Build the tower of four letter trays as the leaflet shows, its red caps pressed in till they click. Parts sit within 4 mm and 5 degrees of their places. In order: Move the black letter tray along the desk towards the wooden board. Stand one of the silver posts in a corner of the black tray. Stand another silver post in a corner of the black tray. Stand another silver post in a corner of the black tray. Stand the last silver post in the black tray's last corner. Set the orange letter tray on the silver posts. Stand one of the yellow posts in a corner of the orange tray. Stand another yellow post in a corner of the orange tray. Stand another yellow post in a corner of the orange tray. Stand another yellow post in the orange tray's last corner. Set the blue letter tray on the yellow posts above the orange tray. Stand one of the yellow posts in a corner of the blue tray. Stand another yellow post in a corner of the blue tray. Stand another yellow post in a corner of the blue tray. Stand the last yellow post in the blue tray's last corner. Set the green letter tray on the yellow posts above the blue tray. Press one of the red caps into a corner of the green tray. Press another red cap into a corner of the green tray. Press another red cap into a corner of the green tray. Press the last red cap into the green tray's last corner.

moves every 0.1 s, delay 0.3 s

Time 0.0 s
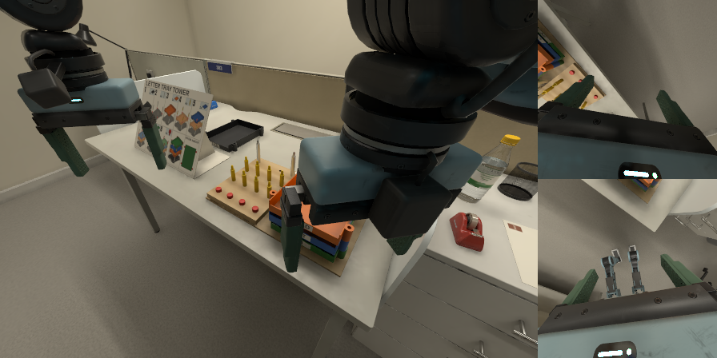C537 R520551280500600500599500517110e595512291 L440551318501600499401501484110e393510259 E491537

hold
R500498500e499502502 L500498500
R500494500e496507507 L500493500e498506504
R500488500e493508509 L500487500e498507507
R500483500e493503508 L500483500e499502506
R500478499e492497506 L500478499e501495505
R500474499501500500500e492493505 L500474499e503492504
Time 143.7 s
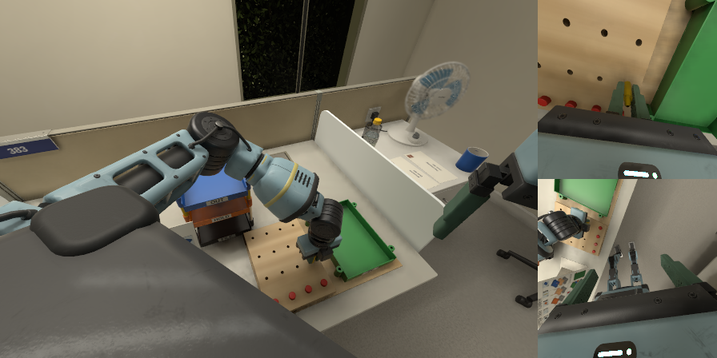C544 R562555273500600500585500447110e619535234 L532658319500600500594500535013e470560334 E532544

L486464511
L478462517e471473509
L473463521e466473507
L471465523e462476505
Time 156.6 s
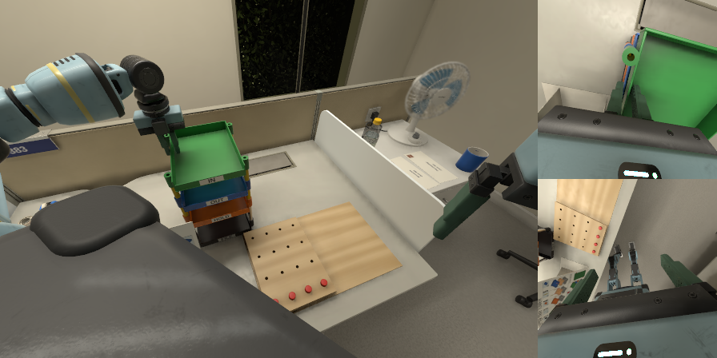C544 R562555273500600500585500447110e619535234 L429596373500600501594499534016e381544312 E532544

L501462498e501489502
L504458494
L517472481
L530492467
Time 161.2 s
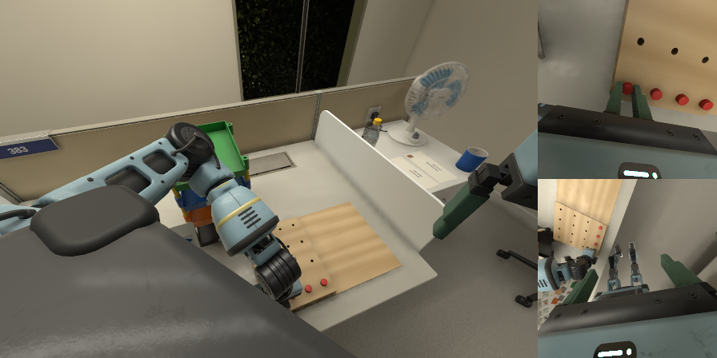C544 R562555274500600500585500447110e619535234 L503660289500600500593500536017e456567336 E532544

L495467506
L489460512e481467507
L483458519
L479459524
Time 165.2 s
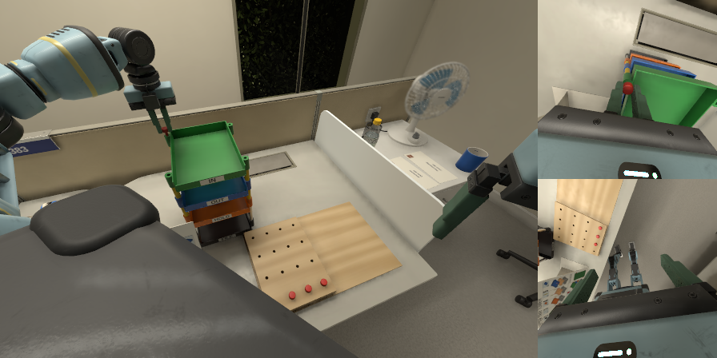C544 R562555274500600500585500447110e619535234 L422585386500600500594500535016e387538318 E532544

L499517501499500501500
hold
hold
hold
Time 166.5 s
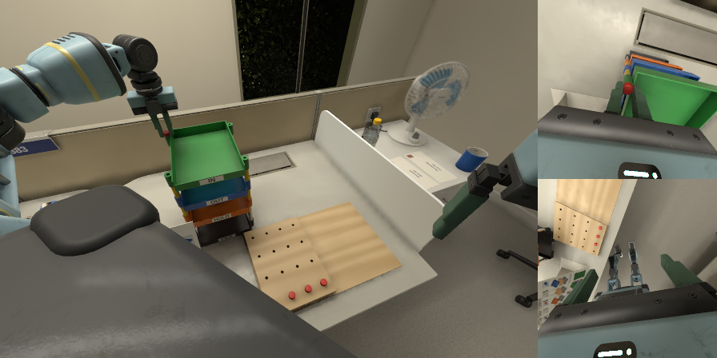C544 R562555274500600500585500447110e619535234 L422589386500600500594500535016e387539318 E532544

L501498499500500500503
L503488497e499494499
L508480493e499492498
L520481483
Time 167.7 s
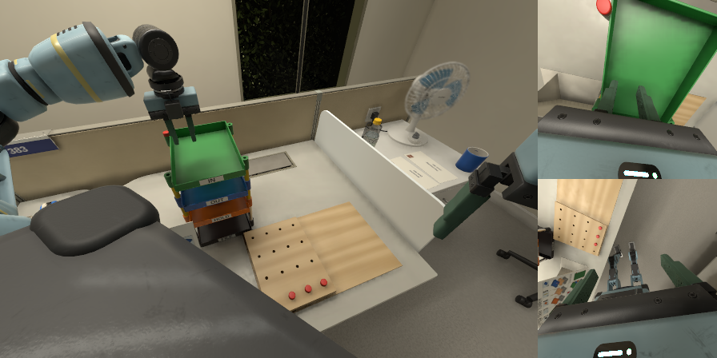C544 R562554273500600500585500447110e619535234 L443582367499600500594501535033e387537317 E532544

L539507464
L538513465500500499500
L535520467
L532528469
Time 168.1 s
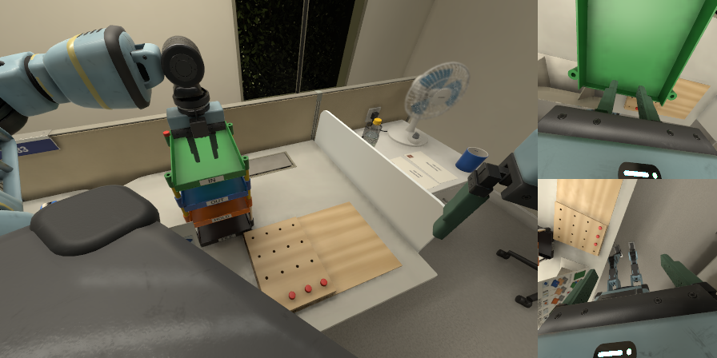C544 R562555274500600500585500447110e619535234 L463584349499600500594501535033e391533320 E532544

L530534472e526496515
L528538474
L526540476
L525541476
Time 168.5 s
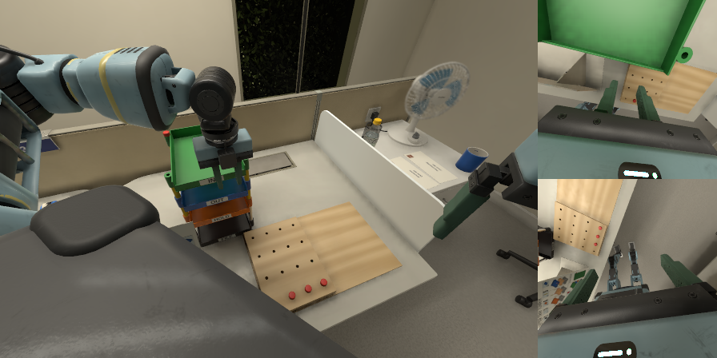C544 R562555274500600500585500447110e619535234 L476592336499600500594500535033e400530326 E532544

L525540475
L524540475e540512514
L524540475e543514512
L524540474501500499500
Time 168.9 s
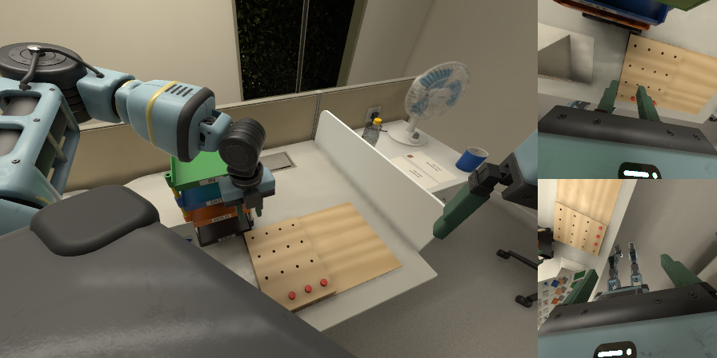C544 R562555274500600500585500447110e619535234 L488609325499600500594501535033e415532333 E532544

L524540474
L524540474
L524540474
L524540474
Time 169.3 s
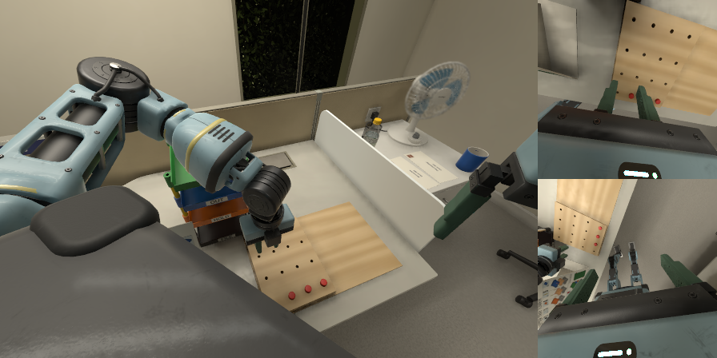C544 R562554273500600500585500447110e619535234 L499629311500600500594500535033e434538339 E532544

L523539474e540530493
L519532478
L515524484
L508514491
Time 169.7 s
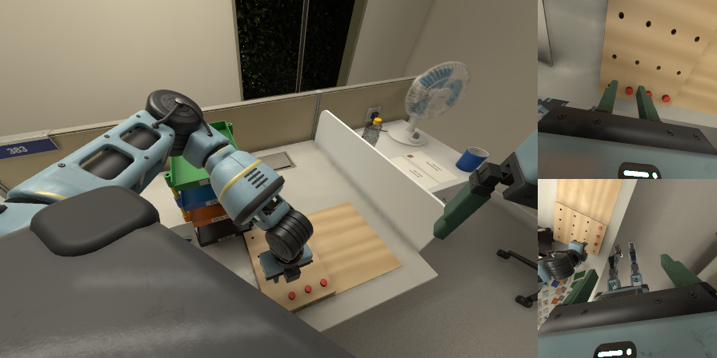C544 R562554273500600500585500447110e619535234 L510647300499600500593501536033e453552339 E532544

hold
hold
hold
hold
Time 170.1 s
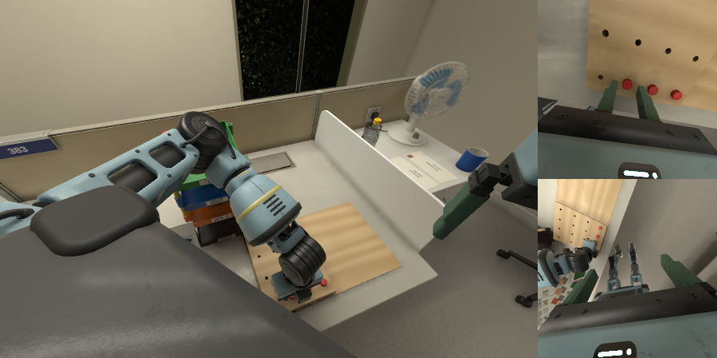C544 R562555273500600500585500447110e619535234 L515656294499600500593501536033e464561336 E532544

hold
L500500501
hold
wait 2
L500508499
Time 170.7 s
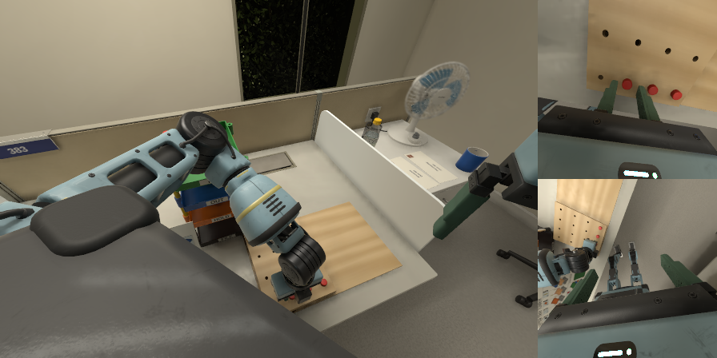C544 R562555274500600500585500447110e619535234 L515656294500600500594500535033e464561336 E532544

L499515498
L499513498
L500507500
hold
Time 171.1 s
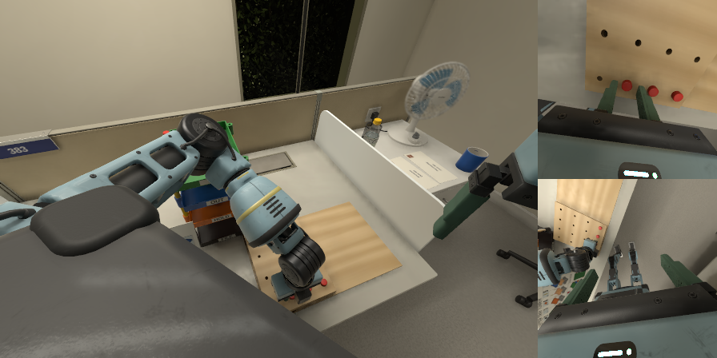C544 R562555274500600500585500447110e619535234 L515658294500600500594500535033e464562336 E532544

hold
L500501500500500500466
hold
hold
hold
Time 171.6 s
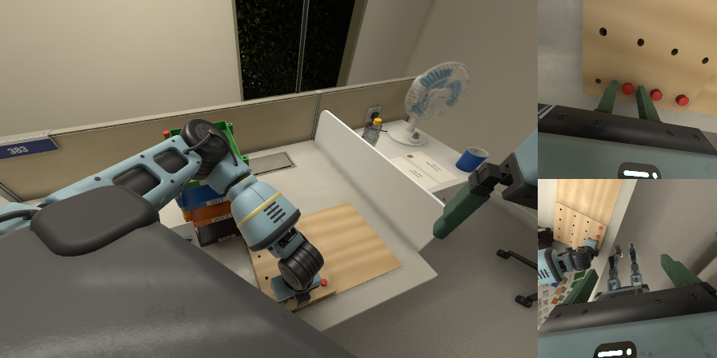C544 R562555274500600500585500447110e619535234 L515660294500600500593500535033e464565335 E532544

L500499500
L499490500
L499478502
L496466508e489473507
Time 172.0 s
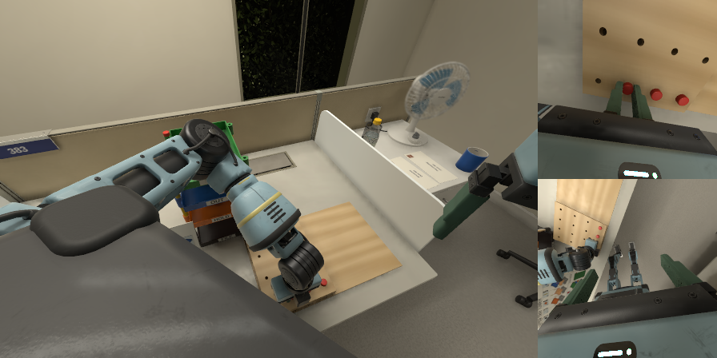C544 R562555274500600500585500447110e619535234 L515660294499600500594500535017e465565335 E532544

L493458516e481466508
L489456524e472464508
L486457529
L485458532
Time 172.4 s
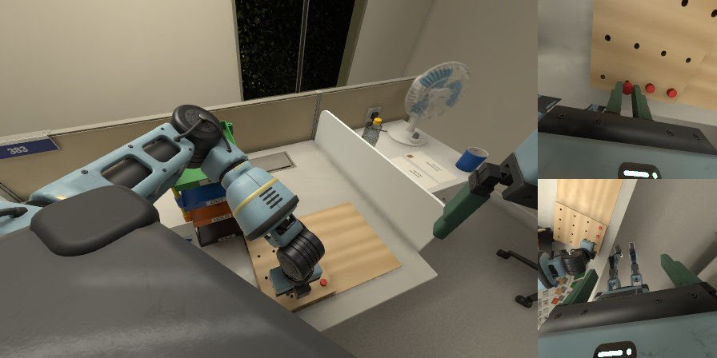C544 R562555274500600500585500447110e619535234 L514649296500600501594500535017e462558337 E532544

L485458533
L485459533
L486458534
L485459534e468478493
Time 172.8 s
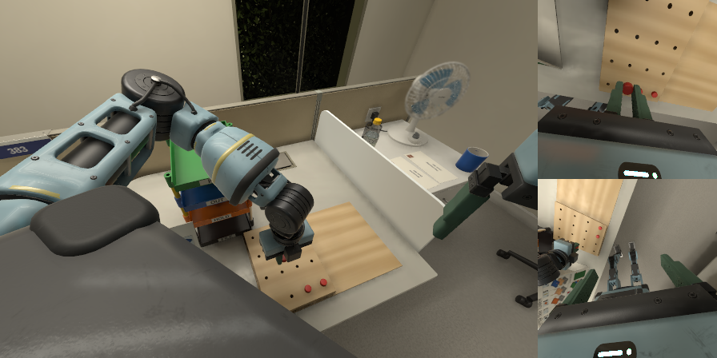C544 R562555274500600500585500447110e619535234 L508630309500600500594500535017e447543339 E532544

L485459534e471480492
L485458533499500501500e473484492
L485459533e476487492
L485458534e479489492
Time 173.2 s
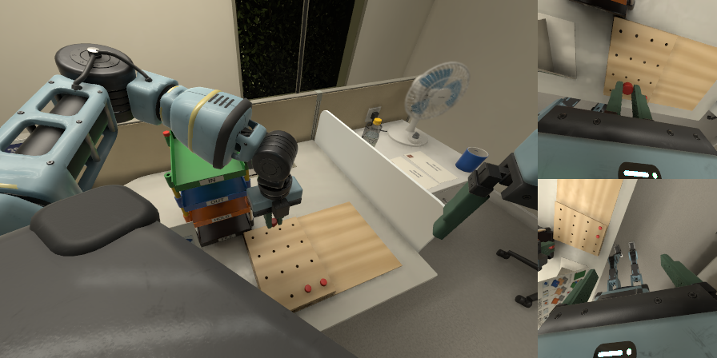C544 R562555274500600500585500447110e619535234 L502612325500600501594499535017e431533338 E532544

L485459534e483489492
L484463536e486491493
L482468540e488493494
L480478544
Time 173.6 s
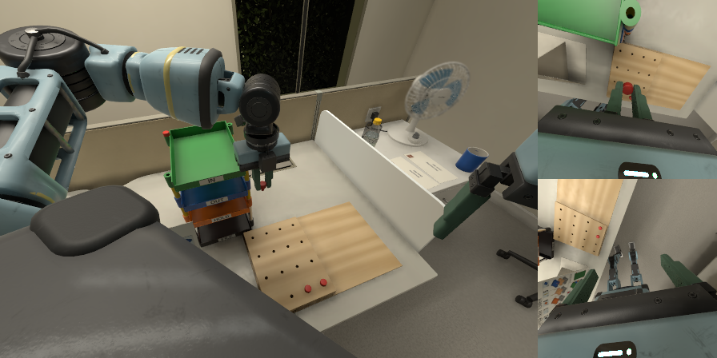C544 R562555273500600500585500447110e619535234 L495594339500600500594500535017e420527334 E532544

L479484547
L479491550
L478498550
L478500550e507502503
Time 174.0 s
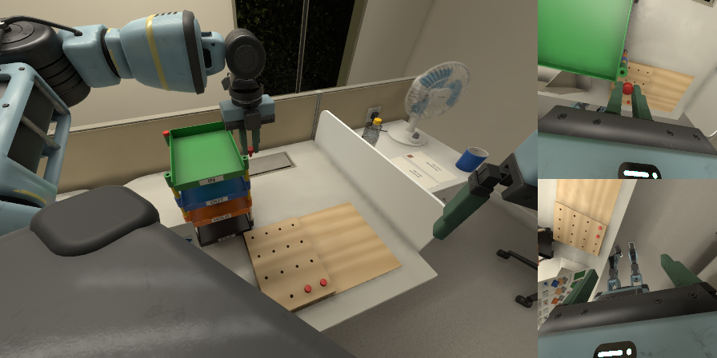C544 R562555273500600500585500447110e619535234 L487581358500600500594500535016e415524331 E532544

L478500551500500500500e513501505
L479500551e517501505
L479502549
L483499542
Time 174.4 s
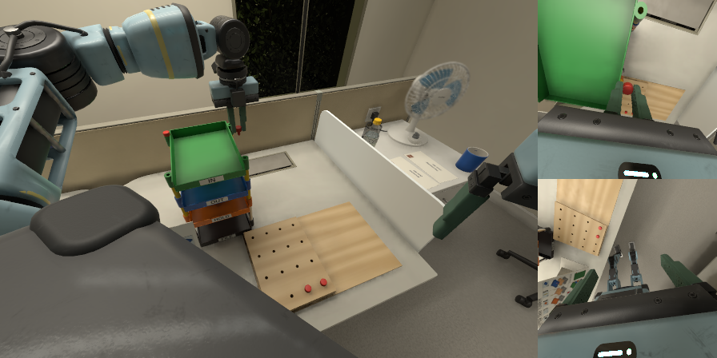C544 R562555274500600500585500447110e619535234 L478580377500600500594500535016e416526332 E532544

L487501532
L493500518
hold
hold
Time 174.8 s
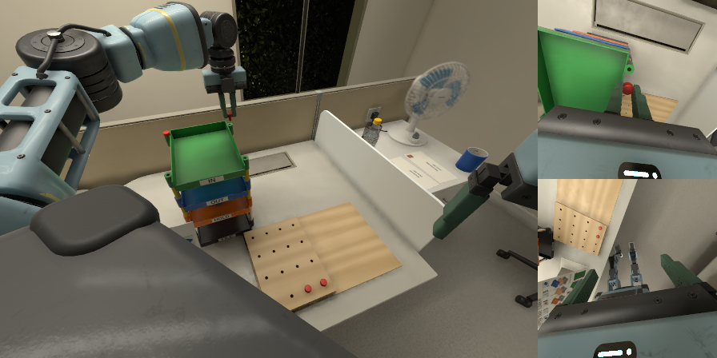C544 R562555274500600500585500447110e619535234 L469580400500600499594500535016e425528335 E532544

hold
L500510500
L499520501
L499523501
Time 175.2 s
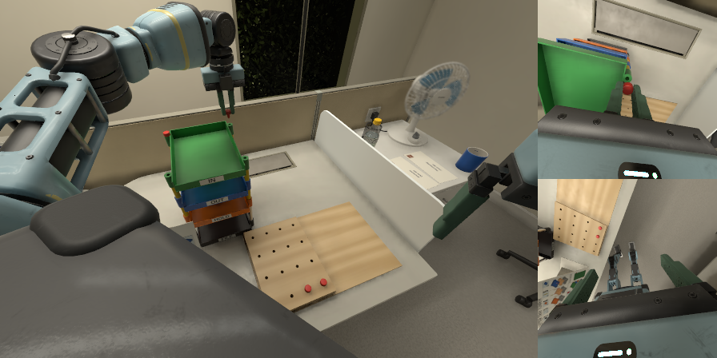C544 R562555274500600500585500447110e619535234 L467580403500600500594500535016e429529336 E532544

L500520500
L501519500
L500518500
L500516501
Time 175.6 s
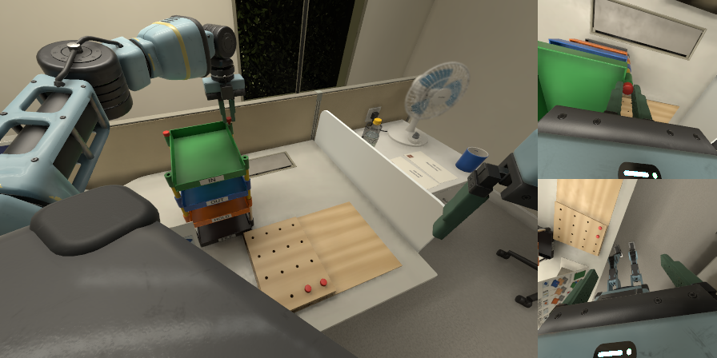C544 R562555274500600500585500447110e619535234 L467587403500600500594500535016e428532337 E532544

hold
L499516501
hold
hold
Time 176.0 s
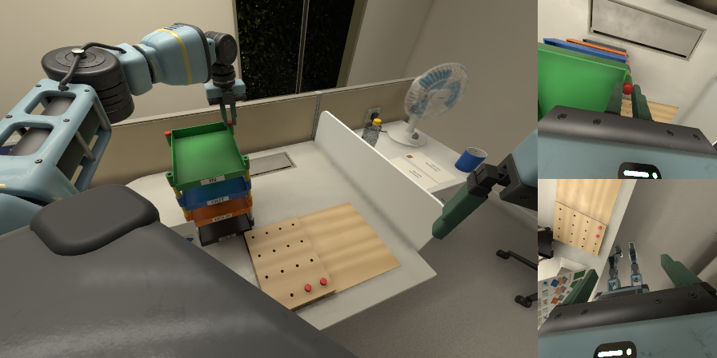C544 R562555274500600500585500447110e619535235 L468589404500600501594499535016e427534338 E532544

L499509501
L499503501e501497500
L500501501
L500501500499500500514
hold
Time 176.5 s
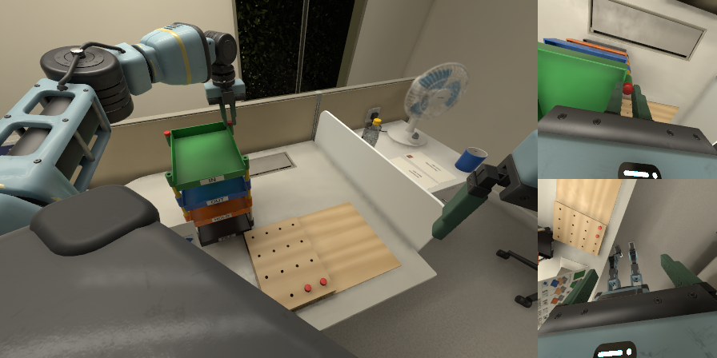C544 R562555274500600500585500447110e619535235 L467589403500600501594500535016e427534338 E532544

L500501500
hold
L500499500500500500503
L502489497
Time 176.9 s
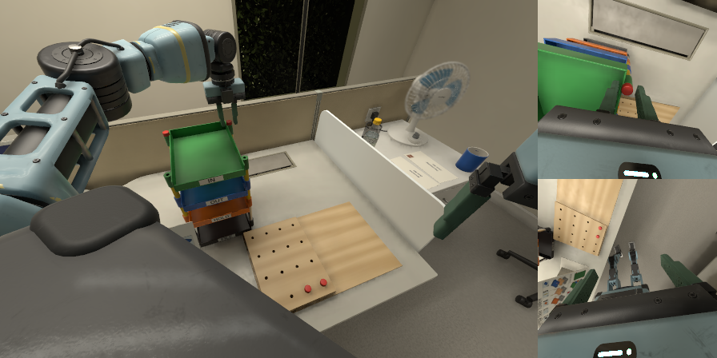C544 R562554273500600500585500447110e619535234 L467589402500600499594500535030e427532337 E532544

L505480491
L513481476
L521489463
L525497456500500500500e483493494
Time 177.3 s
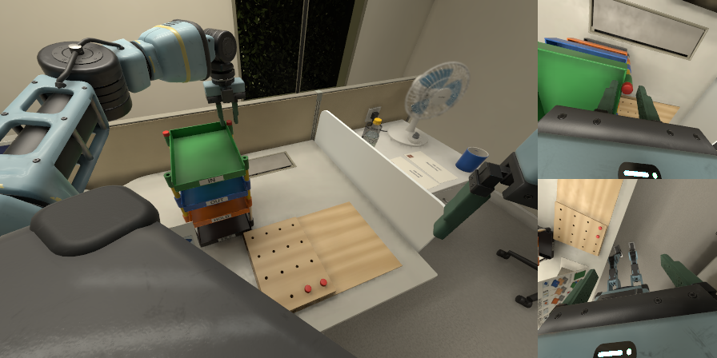C544 R562554273500600500585500447110e619535234 L467588402500600499594500535033e427532337 E532544

L526503454e486493494
L527505453500500500500e492494496
L527505454
L527505454
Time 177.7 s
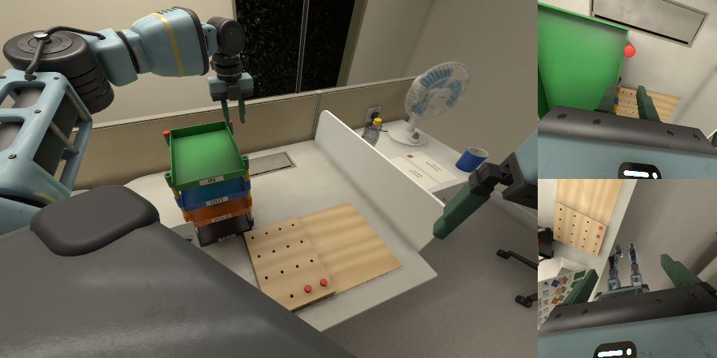C544 R562554273500600500585500447110e619535234 L474581391500600500594500535033e421528334 E532544

L527510454
L526514456e508498502
L524521458e511499503
L522528462e515504505
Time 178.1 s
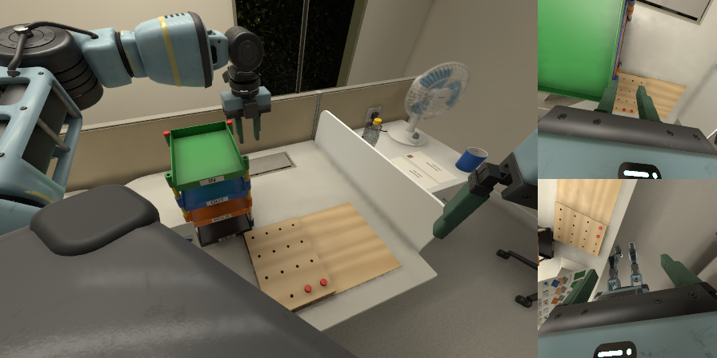C544 R562555274500600500585500447110e619535234 L487584368500600500594500535033e419526333 E532544

L521534465e517507506
L519539467e520511507
L518540469e521512507
L519540470e524512506
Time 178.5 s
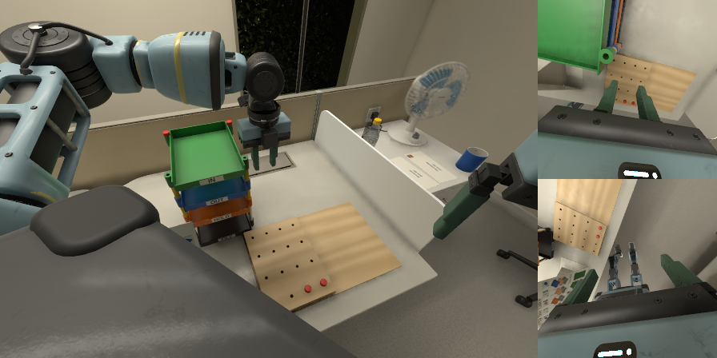C544 R562555274500600500585500447110e619535234 L498592349500600500594500535033e423526335 E532544

L519540470501500499500
L518540469
L518541468
L518539469
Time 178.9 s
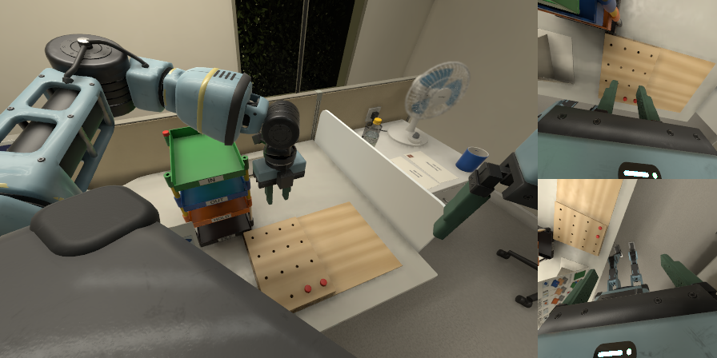C544 R562555274500600500585500447110e619535234 L506609335500600500593500535033e433531337 E532544

L518540470e535520501
L518540469
L518540469
L519538470
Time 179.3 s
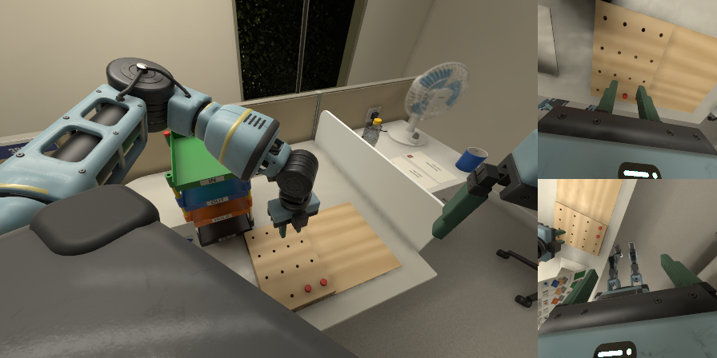C544 R562555274500600500585500447110e619535234 L513625323500600500593500535033e447540339 E532544

L518538470
L515533475
L511525481
L506513489e512508494
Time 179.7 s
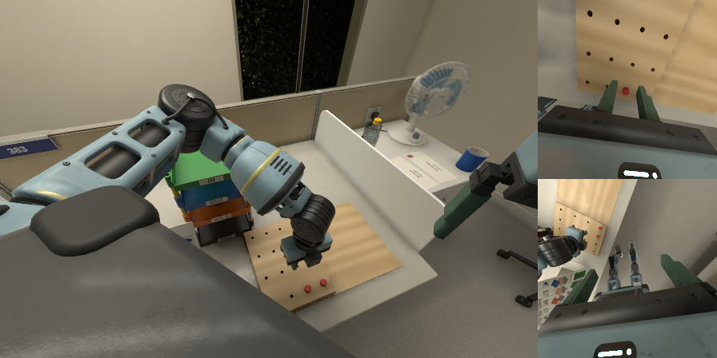C544 R562554273500600500585500447110e619535234 L522644307500600500593500536033e462551337 E532544

hold
L500500500
hold
hold
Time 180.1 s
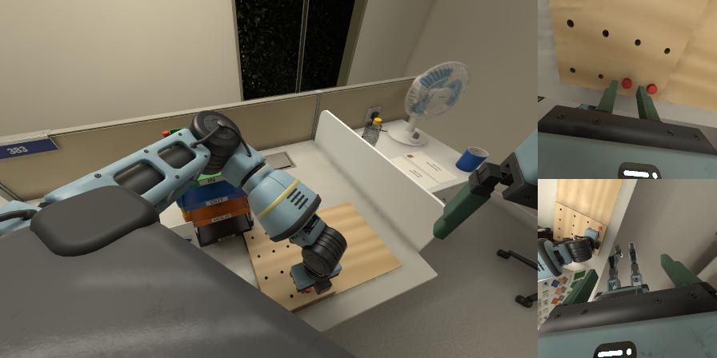C544 R562555273500600500585500447110e619535234 L527655298500600500593500536033e472560334 E532544

hold
L500508501
L499516501
L499514500
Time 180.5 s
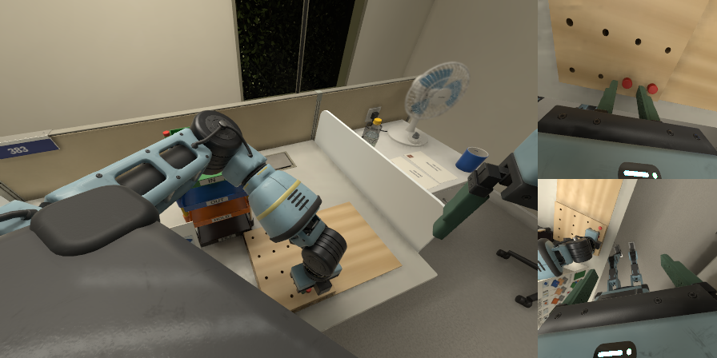C544 R562555274500600500585500447110e619535234 L527655299500600500593500536033e472559334 E532544

L500507500
L500503500
hold
hold
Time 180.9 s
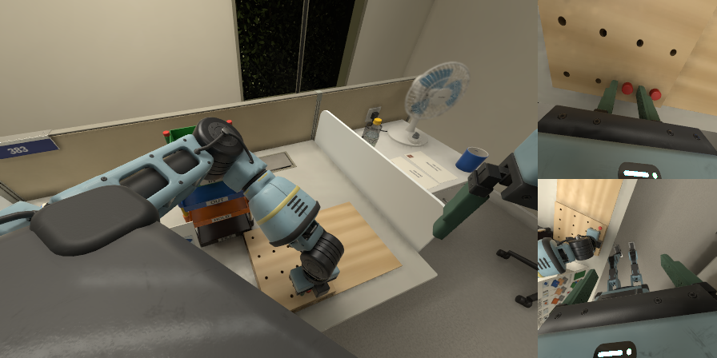C544 R562555274500600500585500447110e619535234 L526660299500600500593500536033e472563333 E532544

L500500500500500500466
hold
hold
hold
hold
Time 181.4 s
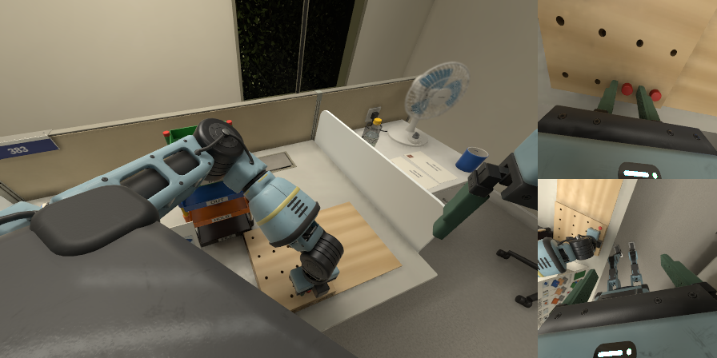C544 R562555274500600500585500447110e619535234 L526661299500600500593500535026e472563333 E532544

hold
L500495500
L499484500
L495472504
L488463512e481471510
